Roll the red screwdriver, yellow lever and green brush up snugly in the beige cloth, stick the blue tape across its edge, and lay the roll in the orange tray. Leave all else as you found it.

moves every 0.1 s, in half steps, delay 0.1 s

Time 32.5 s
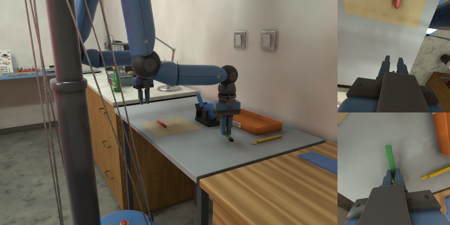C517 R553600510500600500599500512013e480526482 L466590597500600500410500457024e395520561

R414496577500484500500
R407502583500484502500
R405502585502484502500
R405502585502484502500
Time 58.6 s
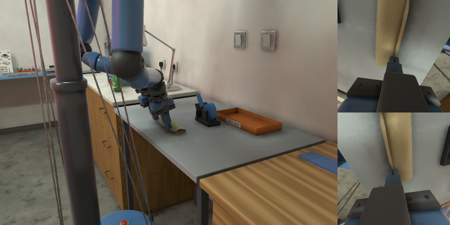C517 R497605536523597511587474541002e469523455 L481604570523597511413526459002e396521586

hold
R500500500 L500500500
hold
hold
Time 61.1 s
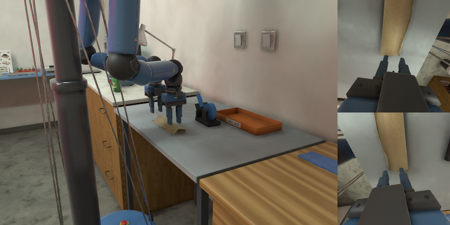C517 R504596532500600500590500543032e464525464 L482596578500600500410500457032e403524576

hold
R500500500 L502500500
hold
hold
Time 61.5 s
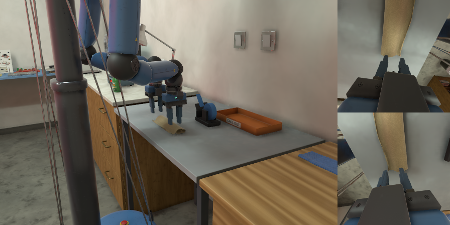C517 R504596532500600500590500543032e464525464 L483596578500600500410500457032e404524576

hold
R500516498 L498516496
R500532494 L496532492
R500534494 L496534494
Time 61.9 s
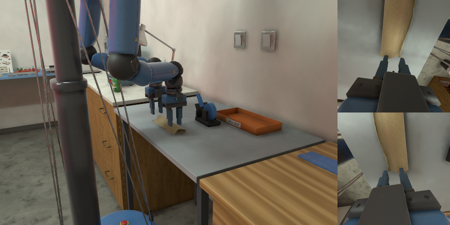C517 R504600531500600500590500543032e464525464 L482600577500600500410500457032e404524576

R500530496 L498530496
R500528498 L500528498
R500524500500500500488 L500524500500500500488
R502514502 L502514502
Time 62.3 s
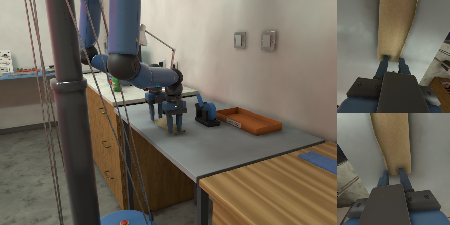C517 R504606531500600500590500543032e465525465 L482606577500600500410500457032e405524577

R504504502500500500490 L504504502500500500490
R506502502 L504502502
R506502502 L506502504
R506500502498500500490 L508500504500500500490
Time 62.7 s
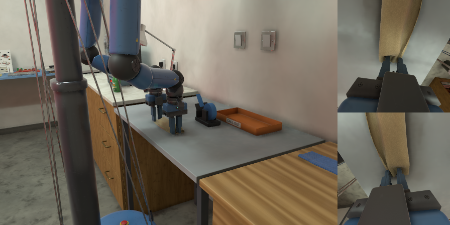C517 R505607531500600500590500543020e465525466 L483607577501600500410501457022e406524576

R506500502498500500490 L508500504500500500490
R506502502500500500490 L506500504500500500490
R506502502500500500490 L504502502
R504500502500500500493 L504502502
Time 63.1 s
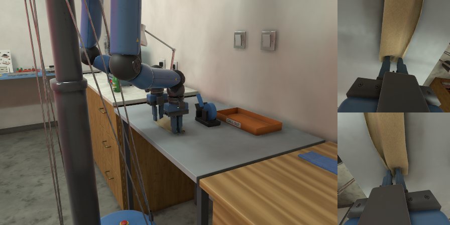C517 R506607532500600500590500543012e466525467 L484607578501600500410501457013e408525576

R504500502500500500494 L504500502500500502494
R502502502500500500494 L502500500500500502494
L500502500500500500494
hold
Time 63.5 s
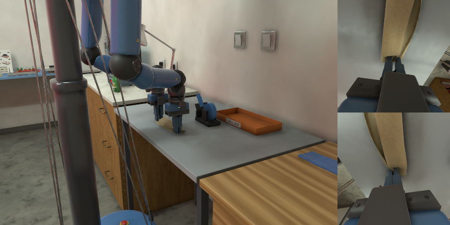C517 R507607532500600500590500543004e466525467 L485607578500600500410500457006e408525576

hold
hold
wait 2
R504484500 L502484502
R506466502 L506466504
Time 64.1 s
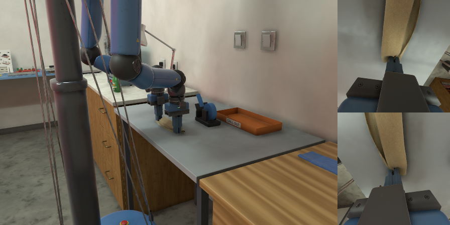C517 R507607532500600500590500543004e466525467 L485607578501600500410500457004e408525576

R510458506498500502500 L512458506500500502500
R514460508496500508500 L514458508498500508500
R520474509490500516500 L520472509493500518500
R524490511487500526500 L522490511487500526500
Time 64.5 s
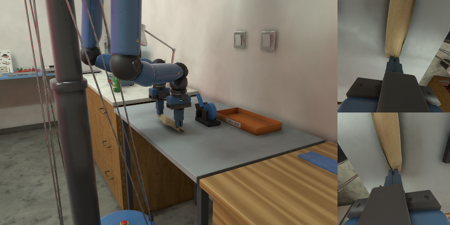C517 R509599533498600499590503543004e466526469 L487598579498600499410498457003e410525576

R522504511485500532500 L522506511485500530500
R520514509483500533500 L522514509485500532500
R520520509483500531500 L520520509485500532500
R520522509485500530500 L518522509485500530500
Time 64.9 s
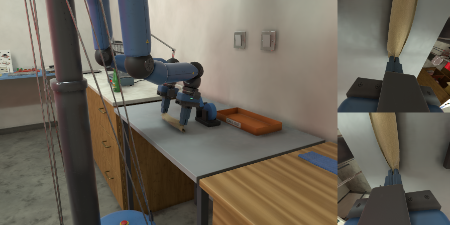C517 R514599535475596488587528541004e477527483 L492599581476596489413473459003e428527577

R516522510487500528500 L516522508487500528500
R514520508489500524513 L514520508489500524514
R508514504 L508512506492500514500
R502504500498500502500
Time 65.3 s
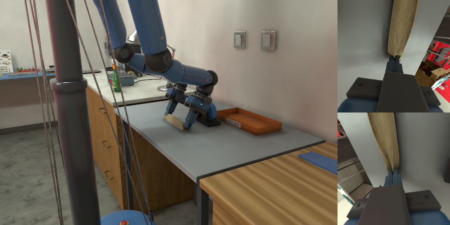C517 R518604538454586478578551537004e493523499 L496604584454586478422449463003e451523582

R498500496
hold
L498500498
hold
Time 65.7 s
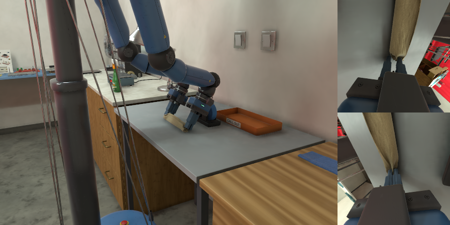C517 R518604537454586478578551537004e493523499 L496604584454586478422449463017e451523582

hold
hold
hold
R500498498 L498496502502500498500
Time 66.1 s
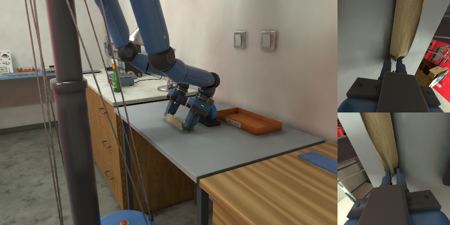C517 R518605537454586478578551537017e493523499 L496604584454586478422449463017e451523582

R504484492504500492500 L496484510506500490500
R510470484509500482500 L492472516509500482500
R507464482513500476500 L488464516511500476500
R501464482513500474540 L490462512511502476525
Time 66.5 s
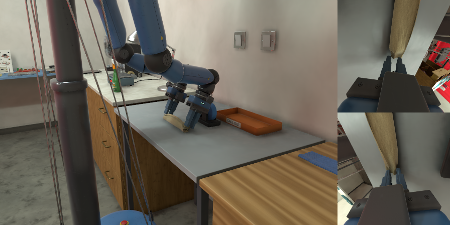C517 R519601536460590481581544538017e488524494 L496601586460590481419456462017e444525581

R498474488511500476540 L502470498505512482500
R498488494509500478540 L519476483500526488500
R498494494511500474540 L541472469498546488500
R498492492515500468540 L557462458496562486500
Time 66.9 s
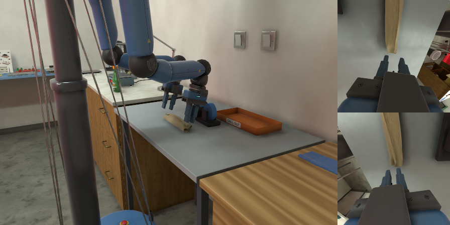C517 R519595533481598490588522542025e474527480 L497593585474596489408472473042e435526578

R496492492515500472534 L561454456494570484500
R496492494511500480500 L561450460494572484500
R498494496506500488500 L563452474493572482500
L568452494493574482500
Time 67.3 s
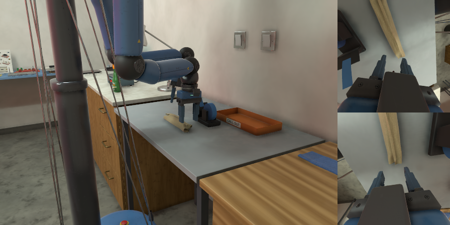C517 R518594531500600500590500543061e466526472 L511583575482598498405483526042e442525577

R500502502 L572452514493574482500
L575452528493572482500
R500500502 L573454534493570482500
L565458534496566484500
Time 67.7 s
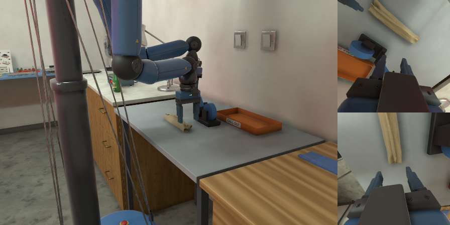C517 R518594531500600500590500543066e466526471 L525573578494600499428496569042e449524577

L543482523498546488500
L522506511498524494500
L508512504500510498500
L504506502500504498500
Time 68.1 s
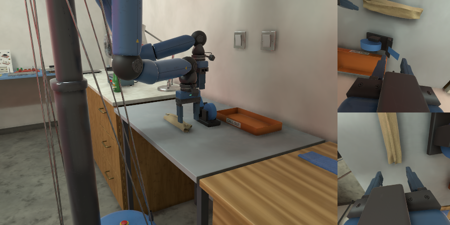C517 R518594531500600500590500543066e466526471 L535569583501600497457503590042e456522579

hold
hold
hold
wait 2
R498500498 L498498498
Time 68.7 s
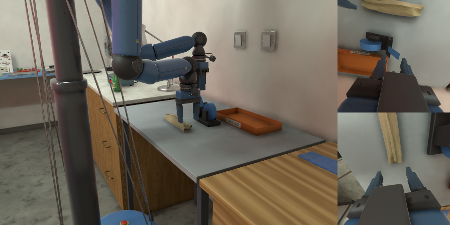C517 R518594531500600500590500543066e466526471 L536570583502600497459504591042e456522579

hold
hold
hold
L498520500
L496538502500502500500
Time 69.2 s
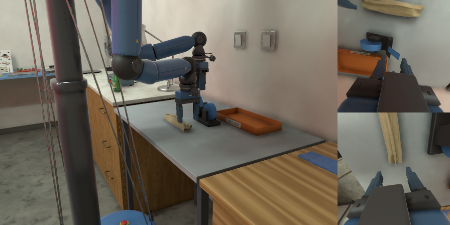C517 R518594531500600500590500543066e466526471 L536570583502600497459504591042e455522579

L494538502
L496534500
L500530498
L500524498
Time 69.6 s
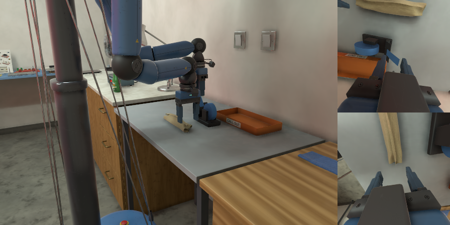C517 R518594531500600500590500543066e466526471 L535578583502600497459504591042e454522579

L500514500
hold
hold
L500498500500500500460
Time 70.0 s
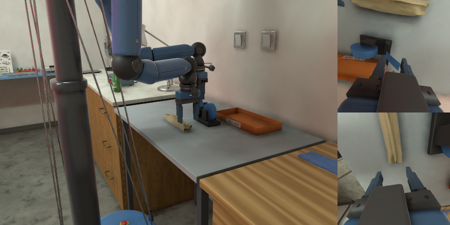C517 R518594531500600500590500543066e466526471 L535582583502600497459504591042e454522579

L500498500500500500460
L500500500500500500460
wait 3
L500498500500500500463
hold
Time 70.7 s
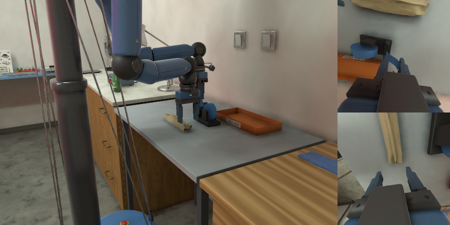C517 R518594531500600500590500543066e466526471 L535582583502600497459504591015e454522579

hold
hold
hold
hold
L500486496
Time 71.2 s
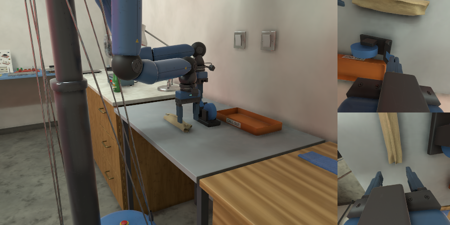C517 R518594531500600500590500543066e466526471 L535582583502600497459504591002e454522579

L502470492
L504466492
L504460494
L500454496
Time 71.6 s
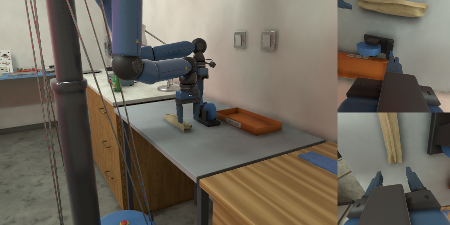C517 R518594531500600500590500543066e466526471 L536575581502600497459504591002e455522578

L496456496500494500500
L486478488500472502500
L477500479500448502500
L471518475500436502500
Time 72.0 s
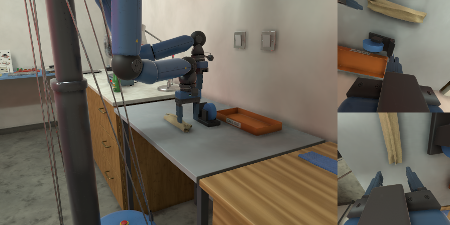C517 R518594531500600500590500543066e466526471 L533570579502600498441503581002e453523578

L467526473500430502500
L465530473500428502500
L465530473500428502500
L467530473500426502500
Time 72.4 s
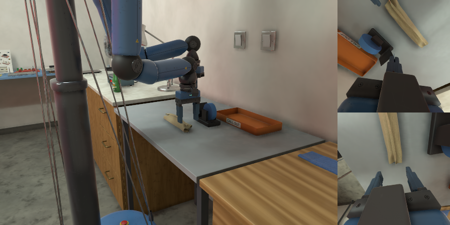C517 R518594531500600500590500543066e466526471 L525576573502600499408502538002e445525576

L467530473500426502500
L467530473500428502500
L469530473500428500500
L469530475500436500500
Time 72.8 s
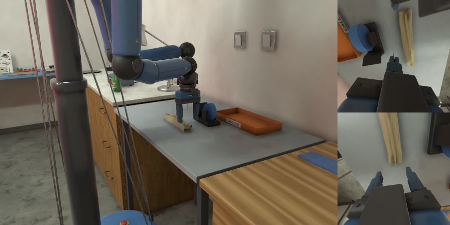C517 R518594531500600500590500543066e466526471 L519582568501600500401501490002e440526575

L475530481500448502500
L486532488500466502500
L494532494500486500500
L498520498500496500500
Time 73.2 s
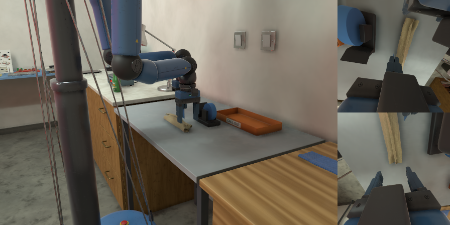C517 R518594531500600500590500543066e466526471 L515590564500600501409501458002e436526575

L500508500
hold
hold
L488502496
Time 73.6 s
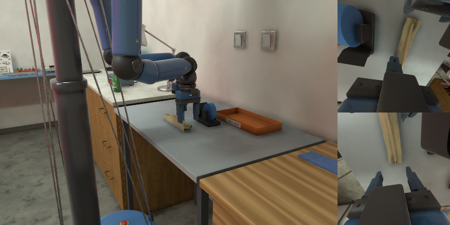C517 R518594531500600500590500543066e466526471 L515591564500600501410500457002e436526575

L478506493
L474508489
L474506487
L474510487
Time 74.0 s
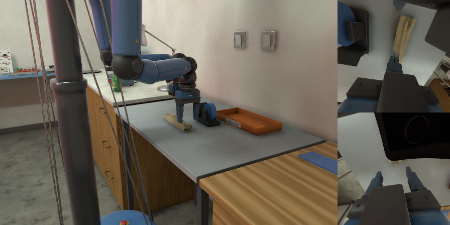C517 R518594531500600500590500543066e466526471 L509593562500600501409501457002e431527576

L478514489
L482518491
L484522492
L490522496
